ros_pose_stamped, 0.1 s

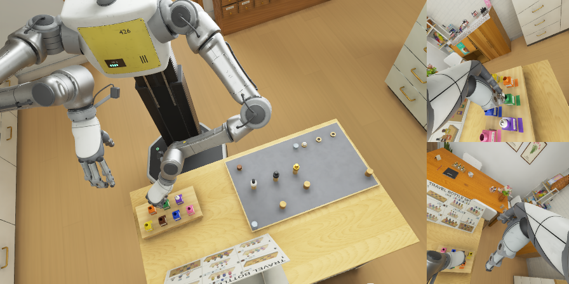R 562 11 548, 0 0 -100, 100 0 0, 104, tips 9 -10 133, 25 112 135, 7 113 135, -11 113 131. L 520 29 110, 0 0 -100, -65 76 0, 2, tips 16 -37 134, 17 -63 136, 7 -49 68, -11 -47 60. Base. Camera 951 365 1253, -51 -9 -86, 5 99 -13
right_pose: {position: {x: 0.5622, y: 0.0105, z: 0.5477}, orientation: {x: -0.707, y: -0.707, z: 0.001, w: 0.000}}
right_gripper: {position: 0.1037}
right_thumb: {thumb_x: 0.0088, thumb_y: -0.0100, thumb_z: 0.1331}
right_index: {index_x: 0.0249, index_y: 0.1122, index_z: 0.1349}
right_middle: {middle_x: 0.0065, middle_y: 0.1127, middle_z: 0.1353}
right_ring: {ring_x: -0.0114, ring_y: 0.1131, ring_z: 0.1314}
left_pose: {position: {x: 0.5203, y: 0.0287, z: 0.1096}, orientation: {x: 0.344, y: -0.939, z: 0.001, w: 0.000}}
left_gripper: {position: 0.0020}
left_thumb: {thumb_x: 0.0164, thumb_y: -0.0375, thumb_z: 0.1342}
left_index: {index_x: 0.0170, index_y: -0.0626, index_z: 0.1359}
left_middle: {middle_x: 0.0069, middle_y: -0.0487, middle_z: 0.0675}
left_ring: {ring_x: -0.0108, ring_y: -0.0469, ring_z: 0.0601}
base: {forward: 0.0000, left: 0.0000, turn_left: 0.000}

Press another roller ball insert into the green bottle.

right_pose: {position: {x: 0.5624, y: 0.0104, z: 0.5476}, orientation: {x: -0.707, y: -0.707, z: 0.002, w: 0.000}}
left_pose: {position: {x: 0.5206, y: 0.0298, z: 0.1077}, orientation: {x: 0.344, y: -0.939, z: 0.001, w: 0.000}}
left_gripper: {position: 0.0002}
left_thumb: {thumb_x: 0.0182, thumb_y: -0.0571, thumb_z: 0.1273}
left_index: {index_x: 0.0208, index_y: -0.0426, index_z: 0.1279}
left_middle: {middle_x: 0.0069, middle_y: -0.0486, middle_z: 0.0678}
left_ring: {ring_x: -0.0108, ring_y: -0.0463, ring_z: 0.0602}
base: {forward: 0.0002, left: -0.0001, turn_left: 0.000}
